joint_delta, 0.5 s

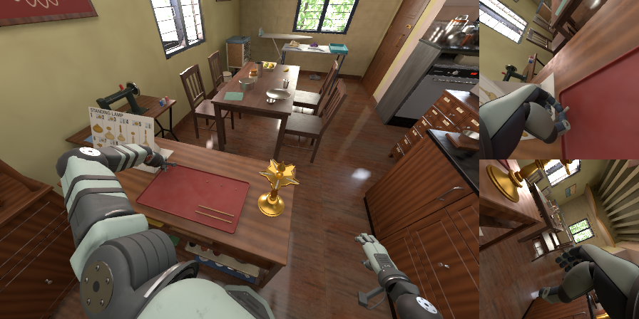R joints 114 55 12 128 -33 38 -107, 467 -217 950, 43 -1 -90, 78 50 36, 52, tips 13 7 104, 18 71 105, 4 71 105, -11 72 102. L joints 127 80 9 72 24 10 -51, 381 692 884, -8 8 -99, -70 -71 0, 0, tips 14 -32 90, 16 -45 92, 6 -37 55, -8 -35 49. Torso joints 812. Base. Head 33 46. Camera 121 45 1547, 58 37 -72, 54 -84 0

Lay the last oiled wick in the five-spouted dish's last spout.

R500500500500500500500499t500500500i500500499r500500500 L538509488506520504483501t500498500i500502499m500500501r500500500 B500500500
